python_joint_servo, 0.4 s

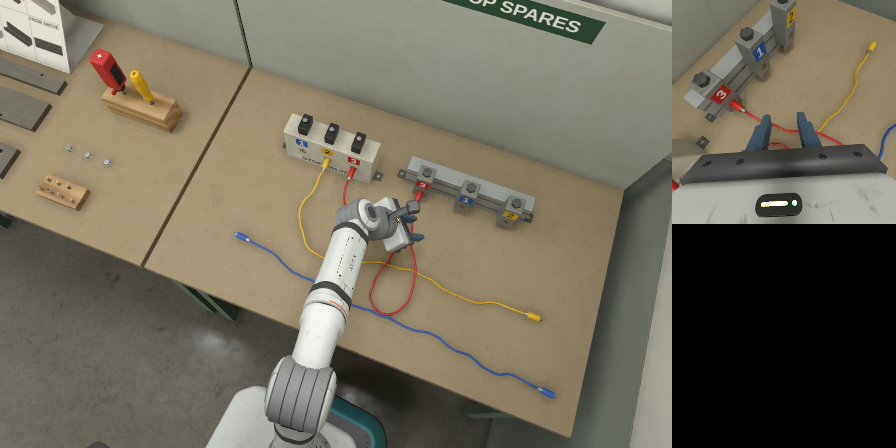R joints -12 14 102 -47 49 84, 636 -6 126, 46 -47 -75, -71 -70 1, 36. Torso joints 328. Camera 185 -40 1250, 31 17 -93, 46 -89 0
arm.servo_j([-0.204, 0.252, 1.783, -0.819, 0.858, 1.468])
arm.gripper.move(0.036)
torso.move(0.328)

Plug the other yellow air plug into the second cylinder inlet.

arm.servo_j([-0.015, 0.257, 1.795, -0.832, 0.840, 1.473])
